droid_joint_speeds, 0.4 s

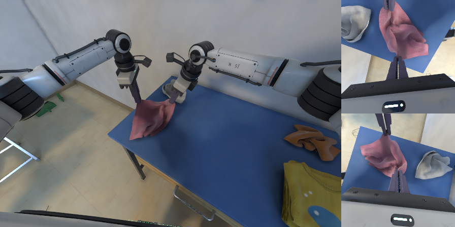R joints 88 10 -94 63 -84 63 -18, 594 45 903, 16 35 -92, 94 -34 3, 4. L joints 78 30 -71 69 76 -94 -51, 587 208 899, 4 -4 -100, -100 -5 -4, 4. Torso joints 351. Base. Head 6 49. Camera 148 8 1318, 66 7 -75, 10 -99 0

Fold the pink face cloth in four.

[0.23, 0.18, 0.07, 0.17, 0.10, 0.30, -0.30, 1.00, 0.15, 0.01, 0.12, 0.19, 0.07, -0.16, 0.11, 1.00, 0.001, 0.000, 0.000, 0.000, 0.00, 0.00]
